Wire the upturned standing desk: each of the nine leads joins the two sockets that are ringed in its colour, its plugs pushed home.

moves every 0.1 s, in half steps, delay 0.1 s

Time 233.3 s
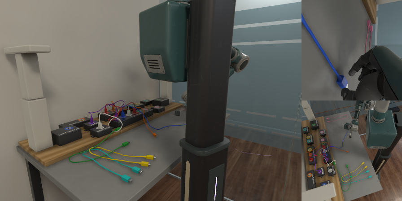C515 R568598514558580516473500596015t515526624i515568625m506543574r490541566l478539559e612512501

R498524496
R502514497501500498500
R499504497
hold
hold
Rt501505500i500496500
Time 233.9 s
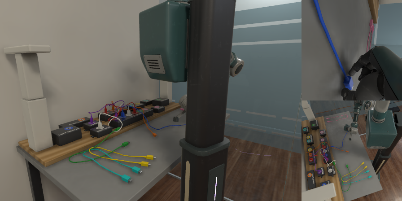C515 R568602514565574518473500596015t514526624i515568625m506543574r490541566l478539559e607518503

hold
R499500497i500496500
Rt500504500i500496500
Rt500504500i500496500
Rt500505500i500495500
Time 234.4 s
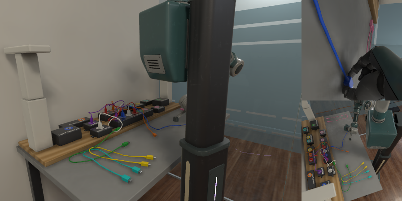C515 R568602514565574518473500596007t514531624i515563625m506543574r490541566l478539559e607518503

Rt501505500i501495500
Rt501505498i501494498m500500499
Rt502511496i502489496m500500497r500500497l501500498
Rt502515494i503484494
R499492497t501513495i502487495m500500497r500500497l501500497
R499476497t501514496i502485495m500500497r500500497
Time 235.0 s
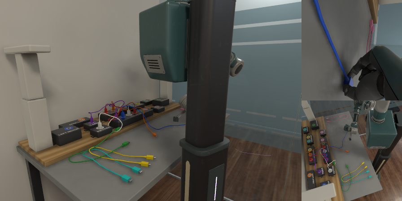C515 R568602514565574518473500596003t515534624i516561625m506544572r490541564l479539558e607518503

R497456498t502512497i502488496m500500497l501500498
R489438495501500503500t501508498i501493498m500500497r500500497l500500498
R470436491497498508500t501506498i501495498m500500497l500500498
R445448484495494514500m500500497r500501497l500500498
R421460477494492520500i501494498m500500497l500501498e483502515
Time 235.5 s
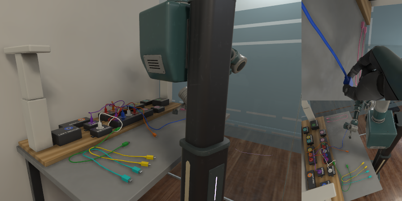C515 R565591513563576518473500596004t515533624i516561625m506544567r490540560l479539554e610513502

R405464473493490524500m500501498e468510522
R397464470492490526500r499501499l500501499
R395466469489488526500
R395466469489488526500
R395468469489488526500
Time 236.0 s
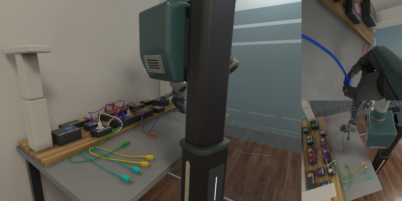C515 R543582508546587517465500594005t515533624i516561625m506545564r490542557l478541552e601517508

R395470469489488526500e445520523
R395472469489488526500e442516523
R395472469487490525500e441516522
R397474470486490524500e441516518
R397476470485488526500
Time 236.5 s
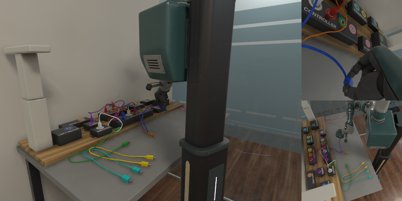C515 R512574500521597511454500589005t515533624i516561625m506545564r490542557l478541552e585523513

R396476471486488527500
R396478471486488527500
R396480471486488524500e442514506
R397482470484488523500i501493498e443512504
R396484471484490523500t501508498i501491498m500500499r500501499l500501499e444512500
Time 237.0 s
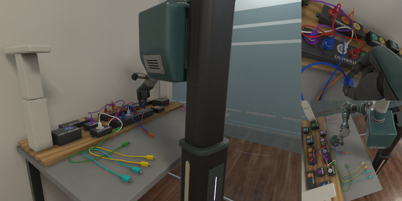C515 R484569492498600498445500584005t515533624i516561625m506545564r490542557l478541552e569528516

R396486471483490525500t501510497i501490497e447514495
R397488470483488525500t501512497i501488496m500500499e450516492
R396488471483488525500t502513496i502487495e451518490
R396490471482488522500t502515495i502486495m500500499e448518488
R396494471482488522500e447518485
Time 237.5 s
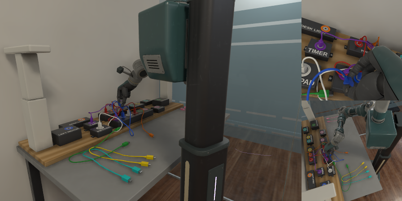C515 R456565485479596482437500577004t515533624i516560625m507545563r490543556l478542551e554531515

R396496471481490523500e448516483
R397496472480490522500
R397498472481488521500
R396500471481488521500
R393502472479490520500
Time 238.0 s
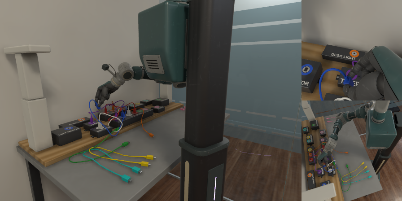C515 R428563477464586463429501570004t515534624i516560625m507545563r490543556l478542551e539536510

R397504472479490520500e437508471
R403508474480490518500
R420518478484492516500
R443538484489494512500
R471550489494496505500
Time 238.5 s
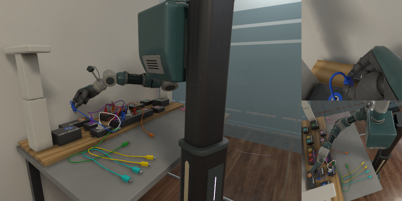C515 R404563471457572446423501563004t515534624i516560625m507545563r490543556l478542551e523538503

R491550496
R499534497t502512496i502488496
Rt502507498i501493498r500501499
Rt502506499i501495499
Rm500500501r500500501
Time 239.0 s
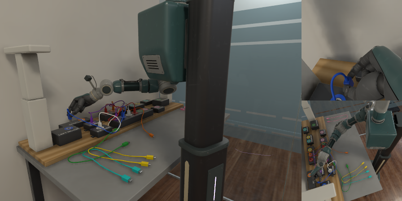C515 R398573469455568442421500562004t515533624i516560625m507545563r490543556l478542551e521541498

hold
Rt501506498l501500501
hold
R501500498
hold
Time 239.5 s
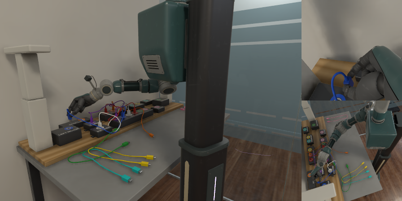C515 R398573469455568442421500562005t515533624i516561626m507545563r490543557l478542552e521541498

hold
R501500496
hold
R501500496
R502502490499502502500
R504506481498504503500
R505506475498506503500
R505506472498506503500
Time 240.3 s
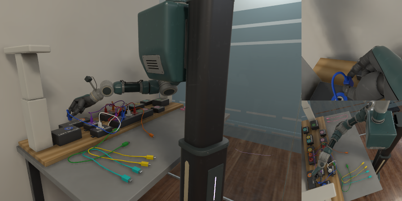C515 R399574468454567442422500563005t515533624i516561626m507545563r490543557l479542552e522543497

R505508472498504503500e505518482
R505506472498504503500e507516483
R507506473496504502500
R505506475496504502500
R503508485
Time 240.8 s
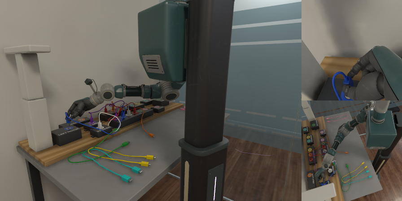C515 R400575461449565443425500566005t515533624i516561626m507545563r490543557l479542552e524549491

R502508494
R501508498
R501508498
R499508497
R499508497
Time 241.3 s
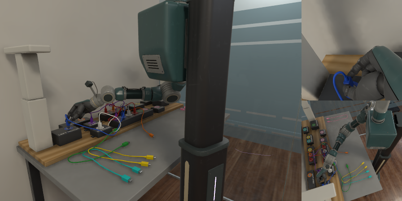C515 R400577459449564443426500567005t515533624i516561626m507545563r490543557l479542552e524551489

R499506497500496500500
R500504500500494500500
R500504500500504500500t501505499i501493498m500500501
R502504497500514500500t501507498i501491497
R503504492500508500500t500509498i501490497m500500499r500500499l500500499
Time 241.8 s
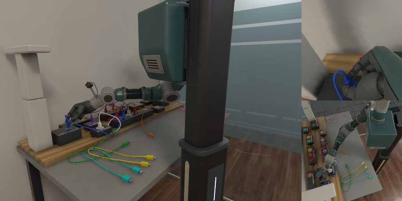C515 R400578460449563442425500566005t516533624i516561625m507545564r490543557l479542552e524551489

R501504496500498500500t500510497i501489496m500500499
R498506499501494498500t501512497i502487496
Rt501513496i502486495r500500499
Rt501514495i502486495
R502504497500500500500
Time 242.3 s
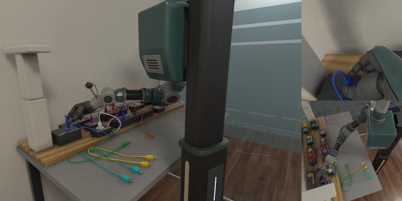C515 R400578459448563443426500567004t516533624i516560625m507545563r490543556l478542551e524552488

hold
hold
R499500497
R499496497500500500500
R499494497
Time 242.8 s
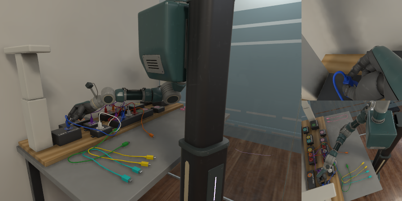C515 R400578459448563443426499567004t516533624i516560625m507545563r490543556l478542551e525552488

R501494496t501509498i502490497
R501500496t501505499i501494498
R501506496
R498506496501496498500t501507498m500500501r500500501l500500501
R498504499501492498500
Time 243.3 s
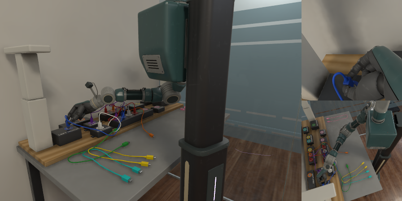C515 R400578459448563443426499567005t515532624i516560625m507545563r490543556l478542551e525552488

R498504499500502500500t500508498
R501504498500514500500t500509498i501492498
R502504494500510500500t500510497i501490497m500500499r500500499l501500499
R501504496500498500500t500511496i502488496
Rt500512496i502486495
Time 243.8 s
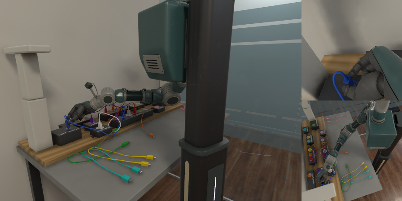C515 R400578459446563444428499569004t515534624i516561625m507545564r490543557l478542552e525553486

Rt501513496i503485495
hold
hold
R499502497t500514496
R498500499
